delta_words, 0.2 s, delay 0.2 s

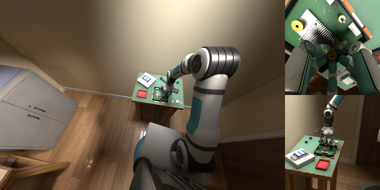R 224 779 484, 0 100 0, 95 0 -31, 24, tips 0 -20 146, 19 -6 146, 12 17 147, -12 16 147, -20 -6 147. Camera 834, 0 86 51, 100 0 0

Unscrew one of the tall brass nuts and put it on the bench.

R down 3 cw 39 close 1t500501500i499500500m500500499r501499500l502500500
